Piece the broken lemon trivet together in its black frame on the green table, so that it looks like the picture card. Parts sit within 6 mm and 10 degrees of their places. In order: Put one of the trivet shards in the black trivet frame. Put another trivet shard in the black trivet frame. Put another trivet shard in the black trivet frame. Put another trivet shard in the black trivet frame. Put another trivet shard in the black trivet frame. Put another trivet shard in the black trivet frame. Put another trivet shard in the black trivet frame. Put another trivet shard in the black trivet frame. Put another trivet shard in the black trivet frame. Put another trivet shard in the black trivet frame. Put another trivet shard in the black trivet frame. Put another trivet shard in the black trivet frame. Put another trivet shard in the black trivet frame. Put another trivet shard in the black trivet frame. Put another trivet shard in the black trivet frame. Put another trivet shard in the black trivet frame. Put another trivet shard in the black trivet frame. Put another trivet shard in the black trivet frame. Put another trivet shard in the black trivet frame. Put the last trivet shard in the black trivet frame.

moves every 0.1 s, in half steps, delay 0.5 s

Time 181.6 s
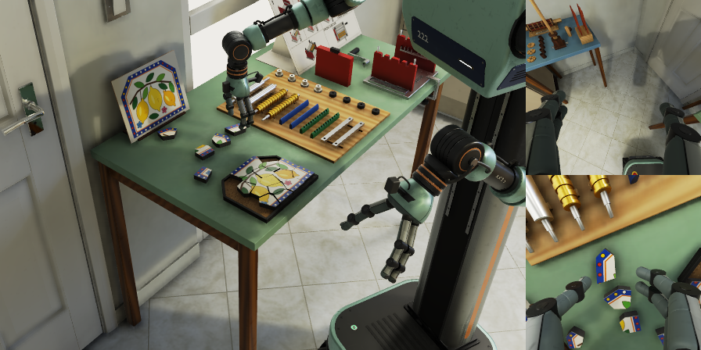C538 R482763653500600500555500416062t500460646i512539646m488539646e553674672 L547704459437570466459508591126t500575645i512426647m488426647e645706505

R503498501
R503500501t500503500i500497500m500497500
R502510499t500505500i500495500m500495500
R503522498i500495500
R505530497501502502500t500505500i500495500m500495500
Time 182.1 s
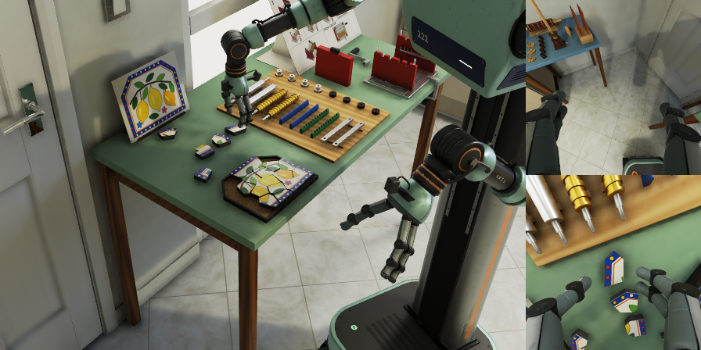C538 R481764656500600500557500418062t500460646i512539646m488539646e552675672 L547704459437570466459508591126t500575645i512426647m488426647e645706505

R503530498t500505500i500495500m500495500
R502524499t500505500i500495500m500495500
R503518501t500505500i500495500m500495500
R503510498t500505500i500495500m500495500
Rt500506500i500495500m500495500
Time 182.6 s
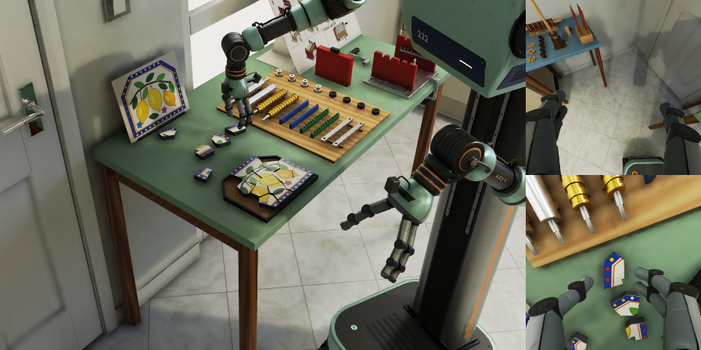C538 R481767656500600500557500418054t500464646i512536646m488535646e552677670 L547704459437570466459508591126t500575645i512426647m488426647e645706505

Rt500506500i500495500m500495500
Rt500506500i500495500m500495500
Rt500506500i500495500m500495500
Rt500501500i500495500m500501500
Rt500505498i500498499m500497499
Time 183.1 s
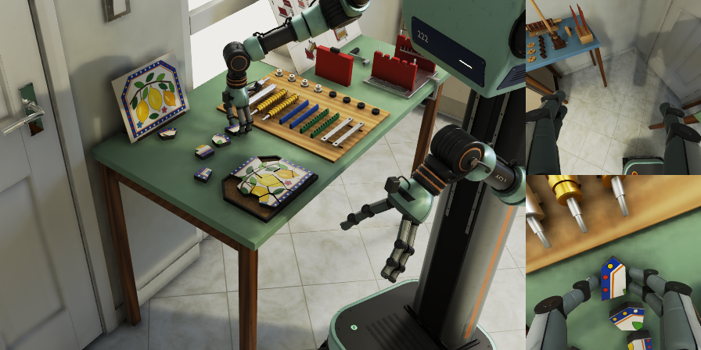C538 R481773656500600500556500417042t500470646i512530647m488529647e553681666 L547704459437570466459508591126t500575645i512426647m488426647e645706505

Rt500509497i500495498m500494498
Rt500513495i500492497m500491497
hold
Rt500511496m500491498
Ri500491498
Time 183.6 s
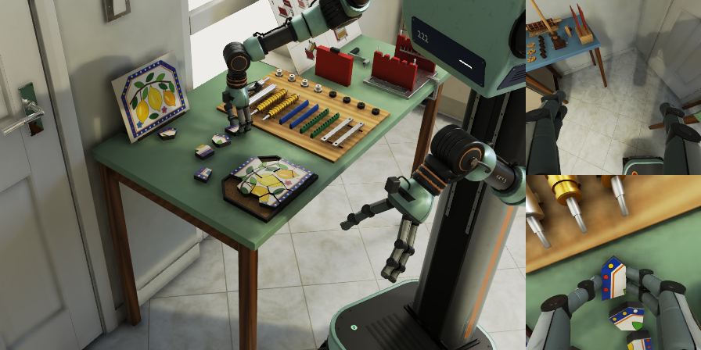C538 R481773656500600501556501417031t500476646i512524647m488525647e553681666 L547704459437570466459508591126t500575645i512426647m488426647e645706505

hold
R502496499
hold
hold
R502478499
R506460494
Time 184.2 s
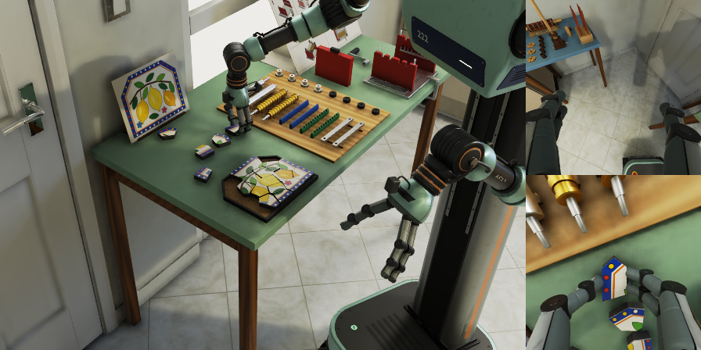C538 R481773656500600501556501417029t500478645i512524646m488524646e553681666 L547704459437570466459508591126t500575645i512426647m488426647e646706505

R519452473498504501500
R537456447497510499500
R551466420499522498500
R561480401499532498500
R564492397500536500500
R562498398500536500500
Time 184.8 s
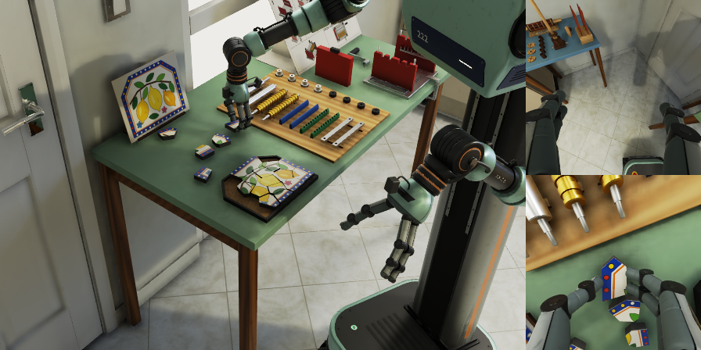C538 R482768655499600501556501417029t500478645i512524646m488524646e553678669 L547704459437570466459508591126t500575645i512426647m488426647e646706505

R555502411499530498500
R547504425499524498500
R531508450500512500500
R519512469
R510508485
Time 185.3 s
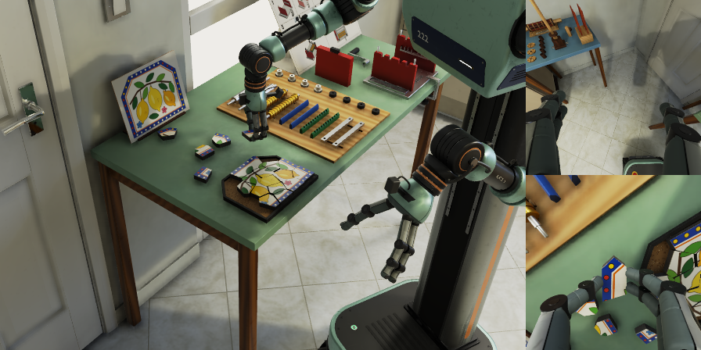C538 R496762632499600500534500406029t500478645i512524646m488524646e561679671 L547704459437570466459508591126t500575645i512426647m488426647e645706505

hold
hold
hold
hold
hold
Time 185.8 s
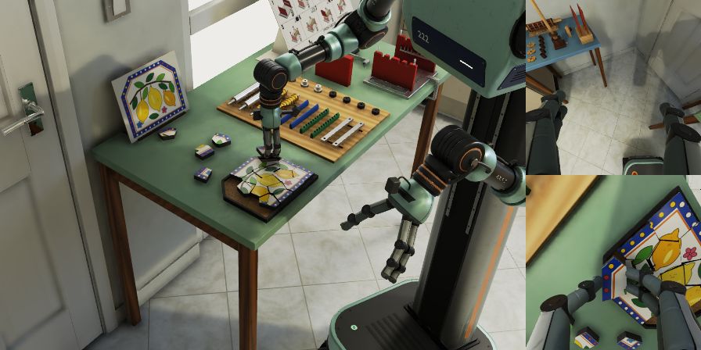C538 R505765617500600500520500402029t500478645i512524646m488524646e570692660 L547704459437570466459508591126t500575645i512426647m488426647e645706505

hold
R503500501
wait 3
R501502502500502500500
R502506503
R502508503500502500500
